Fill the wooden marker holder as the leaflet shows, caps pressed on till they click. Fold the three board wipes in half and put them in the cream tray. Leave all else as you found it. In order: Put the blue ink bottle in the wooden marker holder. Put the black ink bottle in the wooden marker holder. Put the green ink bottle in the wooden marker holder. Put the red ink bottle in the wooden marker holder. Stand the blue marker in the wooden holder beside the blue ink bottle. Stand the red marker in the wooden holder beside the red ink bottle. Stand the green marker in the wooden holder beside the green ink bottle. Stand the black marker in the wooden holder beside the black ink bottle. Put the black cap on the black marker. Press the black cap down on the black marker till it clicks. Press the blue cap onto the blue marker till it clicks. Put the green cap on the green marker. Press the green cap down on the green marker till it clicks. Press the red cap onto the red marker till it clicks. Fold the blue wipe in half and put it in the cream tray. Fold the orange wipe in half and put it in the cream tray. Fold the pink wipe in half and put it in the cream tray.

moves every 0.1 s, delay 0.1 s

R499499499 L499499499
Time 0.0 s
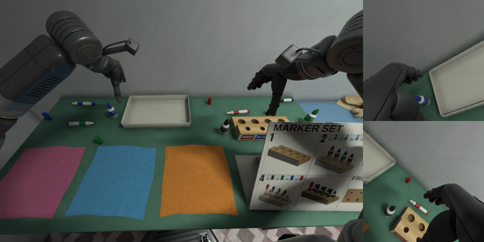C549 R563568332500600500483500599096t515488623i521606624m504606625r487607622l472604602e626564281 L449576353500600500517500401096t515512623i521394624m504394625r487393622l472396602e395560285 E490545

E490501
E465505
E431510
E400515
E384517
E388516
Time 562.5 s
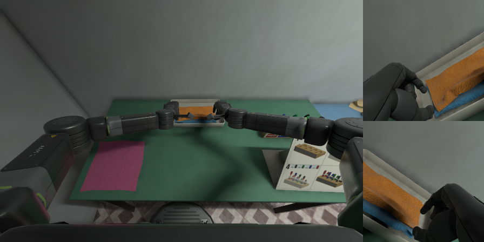C552 R546647376491596528496472596014t515526624i515567625m507543574r490540566l478539559e603576295 L494647376514595528499529404014t515474624i516433626m507457574r490460566l478461560e413587306 E500552

B506538500
B504524500
hold
hold
L506498498500500501500
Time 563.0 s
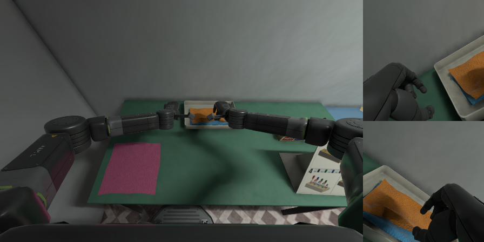C552 R549647375492596528495472596014t515526624i515567625m507543574r490540566l478539559e613576292 L498647375515595528499529404014t515474624i516433626m507457574r490460566l478461560e423587305 E500552

hold
hold
hold
hold
hold
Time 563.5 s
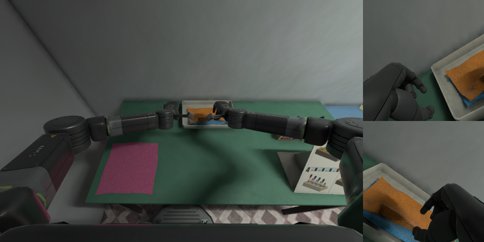C552 R547647375492596528495472596014t515526624i515567625m507543574r490540566l478539559e610576293 L496647376515595528499528404014t515474624i516433626m507457574r490460566l478461560e419587305 E500552

hold
hold
hold
R496499499t500495500i500505500 L496499499t500505500i500495500
R493499498t500490500i500510500 L493499498499499500500t500511500i500490500
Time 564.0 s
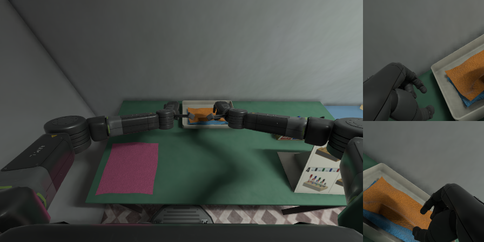C552 R547647375491596528495472596014t515526624i515568625m507543574r490540566l478539559e609576293 L496647376515595528499528404014t515474624i516433626m507457574r490460566l478461560e419587305 E500552

R488499496499500500500t500486500i500515500 L488499496t500515500i500485500
R483499495t500489500i500511500 L484499495499500500500
R477499494499500500500 L477500494499500500500
R472499492499500500500 L472500493498500500500
R467499491498500500500e482504512 L467500491e473492490
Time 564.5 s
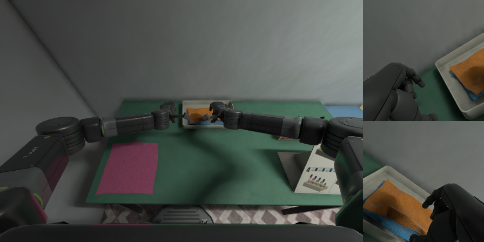C552 R540647374491596527495473596036t515511625i515582626m507543574r490540566l478539559e605578296 L489647374514595526500527404037t515489624i516417626m507457574r490460566l478461560e412587303 E500552

R464500490e479504514 L464500490498500500500
R463500490499500500500 L463500490
R463500490499500500500 L463500491498500500500
R464499491498500500500 L464500490
R464500491e474505512 L465499491498500500500
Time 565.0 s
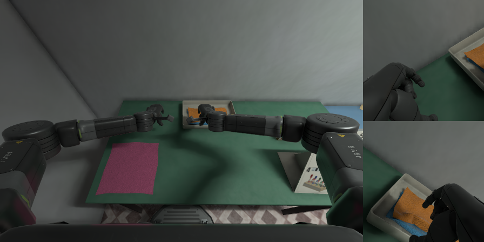C552 R523647369491597524496476597036t515511625i515583625m507543574r490540566l478539559e595581302 L472648370514596524500524403037t515489624i516417626m507457574r490460566l478461560e398583295 E500552

R466500491498500500500 L467500491498500500500
R469500491 L469500492
R475500492 L474500493499500500500e483490488
R481500494499500500500 L480499494499500500500
R487499496 L487499496
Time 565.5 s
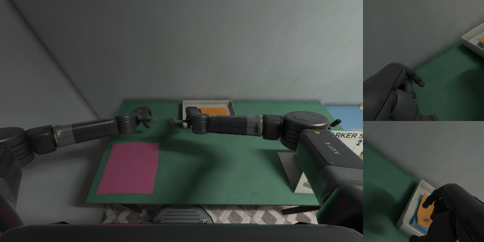C552 R508648366491597522496478597037t515511625i515583625m507543574r490540566l478539559e585584306 L457648366514597521500522402037t515489624i516417626m507457574r490460566l478461560e389579289 E500552

R492499498 L492499497
L497499498
R499498499
hold
hold
hold
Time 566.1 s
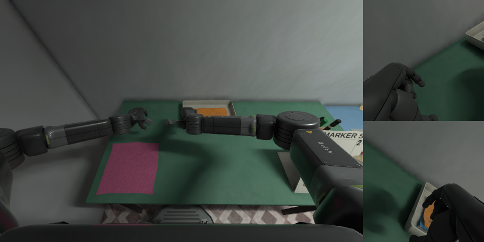C552 R505648365491597521496479598037t515511625i515583625m507543574r490540566l478539559e583584306 L454648365514597521500521402037t515489624i516417626m507457574r490460566l478461560e387578287 E500552

hold
R502499499 L502498499
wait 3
R500499498 L500499498499500500500
R499499496 L499499496
R496499493499500499500 L496499493
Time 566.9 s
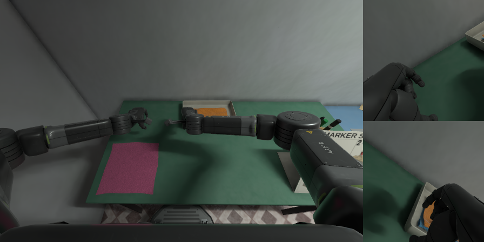C552 R505648365491597521496479598037t515511625i515583625m507543574r490540566l478539559e583584306 L454648365514597520500520402037t515489624i516417626m507457574r490460566l478461560e387578287 E500552

R494499491 L494499491499500500500
R492500488499500500500 L491499488
R490500485498500500500e494501502 L489500485498501500500
R489500482498500500500e493501502 L488500482
R487500481498500500500e491502502 L487500481498500500500
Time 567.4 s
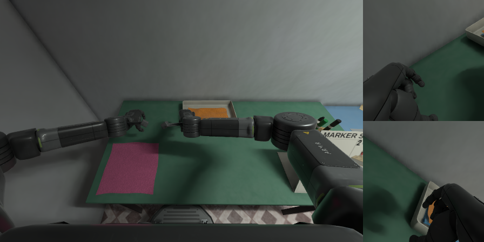C552 R501648360492598518495481598037t515511625i515583625m507543574r490540566l478539559e580585307 L450648360514597518499518402037t515489624i516417626m507457574r490460566l478461560e383576283 E500552

R487501480498500500500e491504501 L486500481498500501500
R486500480498500500500 L486500481497500501500
R487500480498500500500 L486500480
R486500481498500500500 L486500480498500500500
R487500481498500500500 L486500481498500500500
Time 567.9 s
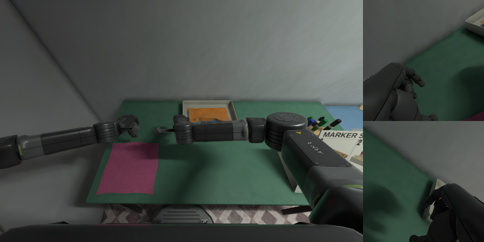C552 R494649350492598515495484599037t515511625i515583625m507543574r490540566l478539559e576587307 L443649351514598515499515401037t515489624i516417626m507457574r490460566l478461560e377573275 E500552

R486500481498500500500 L486499481497500500500
R487500481497500500500 L486500481
R487500481e488503501 L486500481498500500500
R487500480498500500500e487502501 L486500481498500500500
R487500480498500500500 L486500480497500500500
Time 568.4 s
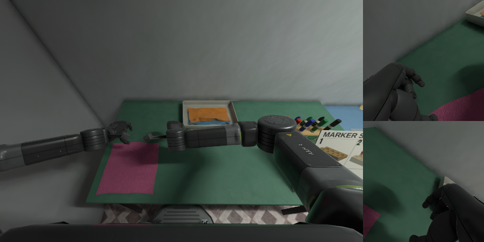C552 R487649341492599512495488599037t515511625i515583625m507543574r490540566l478539559e570589307 L435649342514598511499511401037t515489624i516417626m507457574r490460566l478461560e372570267 E500552

R486500480 L486500480
R487500481498500500500 L487500481498500500500
R486500481497500500500 L486500481498500500500
R487501481 L486500481497500500500
R487501481498500500500 L486500480
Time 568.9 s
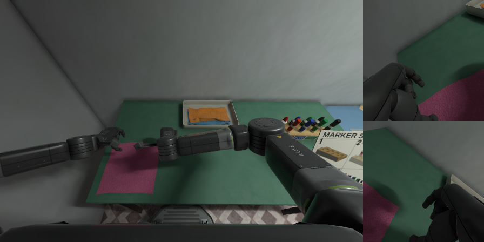C552 R480650332492599508495492600037t515511625i515583625m507543574r490540566l478539559e564593307 L428650333514599507499508400037t515489624i516417626m507457574r490460566l478461560e368566259 E500552

R487501481498500500500e486504499 L487500481498500500500
R487500480497500501500e485503499 L487500480498500500500
R487501481 L486501481497500500500
R488504481498500500500 L487503481497500500500
R489506482498500500500 L489506482497500500500
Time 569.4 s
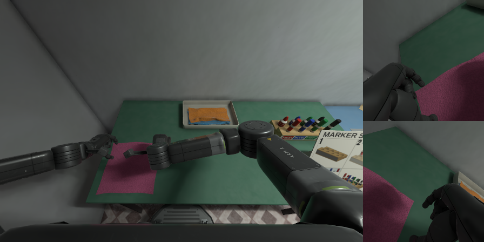C552 R474651323491600504496495600037t515511625i515583625m507543574r490540566l478539559e557595305 L421651323514599503499504400037t515489624i516417626m507457574r490460566l478461560e366561251 E500552

R490509482497499500500 L490509482497500500500
R491511483497500500500 L491511483497500500500
R492513485497500500500 L492513485
R494515487 L493515487498500500500
R496516490498500500500 L496516491
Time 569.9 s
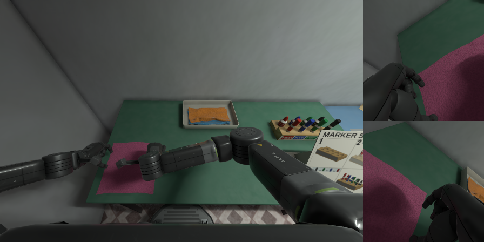C552 R469656315492600499495500600037t515511625i515583625m507543574r490540566l478539559e552600302 L416656315514599499499499400037t515489624i516417626m507457574r490460566l478461560e365560247 E500552

R499517493 L498516494499500501500
R500514497 L500514497
R501512499 L501512498
R501508499e500508493 L501508499
R501505500e501509492 L501504500
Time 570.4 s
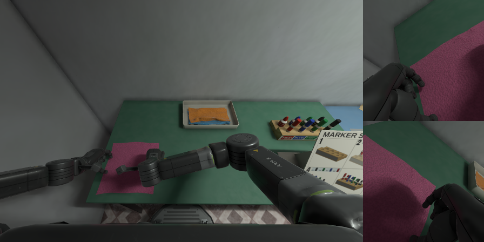C552 R468664313492600498495502600037t515511625i515583625m507543574r490540566l478539559e551604299 L415664313514599498499498400037t515489624i516417626m507457574r490460566l478461560e366563249 E500552

L500501500500500500500
R501500500 L501500500
hold
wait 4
R501500501
hold
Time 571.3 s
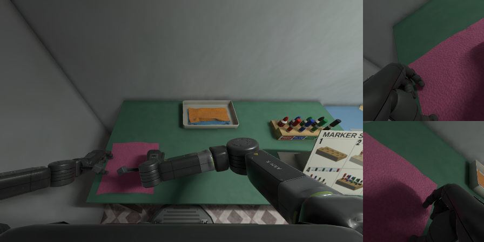C552 R468665313492600498495501600037t515511625i515583625m507543574r490540566l478539559e552606298 L415665313514599498499498400037t515489624i516417626m507457574r490460566l478461560e366564249 E500552

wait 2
L501499500
R501500499 L501500500
R501502499 L501501500
R500503500 L501502500
R500504500 L502501500
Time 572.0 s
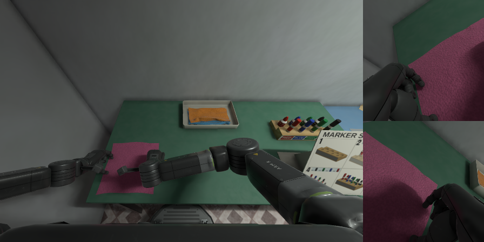C552 R468666313492600498495501600037t515511625i515583625m507543574r490540566l478539559e552606297 L415665313514599498499498400037t515489624i516417626m507457574r490460566l478461560e366564250 E500552

R500503500 L502501500
R501504499 L501501500
L501501500
L501501500
L501501501
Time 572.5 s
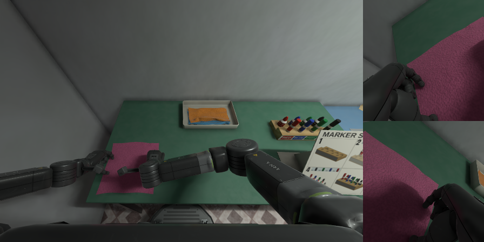C552 R467666313492600499495500600037t515511625i515582625m507543574r490540566l478539559e551606297 L415666313514599498499498400037t515489624i516417626m507457574r490460566l478461560e366565250 E500552

R501503499i500501500 L500501501
hold
Li499499500
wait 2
Rt501499500 L500501500
hold
L500502500
